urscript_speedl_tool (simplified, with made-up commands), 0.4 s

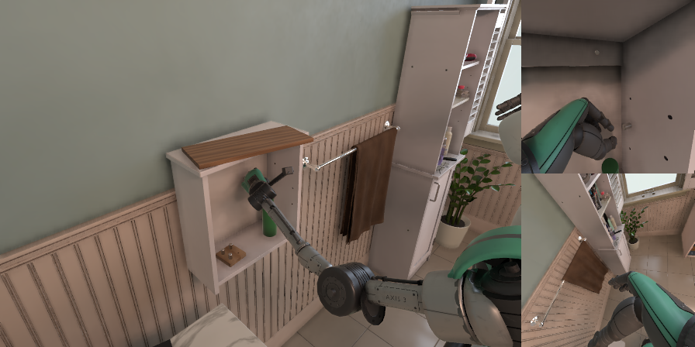R 718 274 941, -77 57 30, 58 42 70, 96, tips 15 -12 123, 21 106 124, 4 106 125, -13 107 122, -28 104 102. L 8 526 958, 31 67 68, 57 44 -69, 3, tips 14 -33 124, 17 -58 127, 6 -43 73, -10 -40 65, -21 -39 59. Camera 704, -1 45 89, 100 2 0

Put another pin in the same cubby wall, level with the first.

right: speedl(in_tool([0.000, 0.000, 0.000, 0.00, 0.00, 0.00]), a=5)
right: rq_move(0)
right: set_thumb([0.000, 0.000, 0.000])
right: set_index([0.000, 0.000, 0.000])
right: set_middle([0.000, 0.000, 0.000])
right: set_ring([0.000, 0.000, 0.000])
right: set_little([0.000, 0.000, 0.000])
left: speedl(in_tool([-0.077, 0.041, -0.081, -0.29, -0.70, 0.49]), a=5)
left: rq_move(218)
left: set_thumb([0.000, 0.000, 0.002])
left: set_index([-0.003, 0.001, -0.002])
left: set_middle([0.000, 0.000, 0.000])
left: set_ring([0.000, 0.000, 0.000])
left: set_little([0.000, 0.000, 0.000])
